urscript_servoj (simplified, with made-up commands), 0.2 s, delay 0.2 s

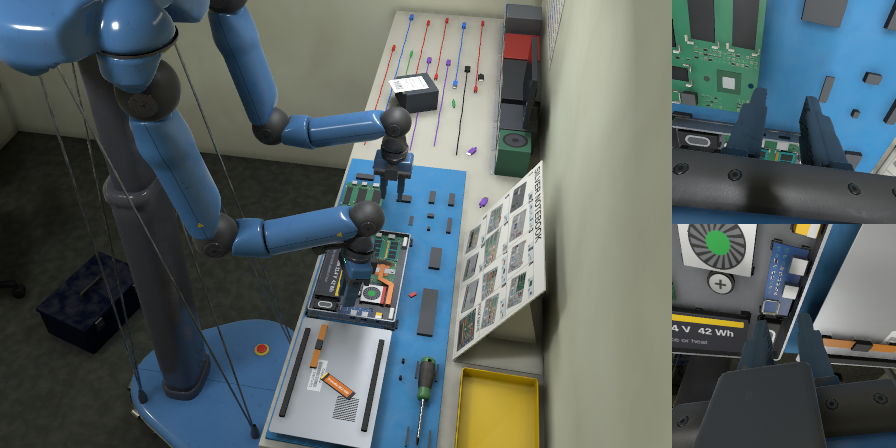R joints -14 6 96 -5 -113 -11, 423 -147 73, -17 -13 -98, 41 -91 5, 26. L joints 0 7 99 0 -106 -90, 476 214 91, 0 0 -100, 100 -1 0, 32. Torso joints 806. Base. Camera 618 -1194 1259, -15 73 -67, 98 19 -1
right: servoj([-0.2497, 0.1023, 1.6759, -0.0913, -1.9718, -0.1934])
right: rq_move(183)
left: servoj([-0.0050, 0.1211, 1.7223, -0.0028, -1.8432, -1.5768])
left: rq_move(167)
set_torso([0.806])
set_base([0.000, 0.000, 0.0000])

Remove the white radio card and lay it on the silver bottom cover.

right: servoj([-0.4026, 0.1954, 1.5434, 0.0861, -1.9692, 0.2463])
set_base([0.000, 0.000, -0.0001])
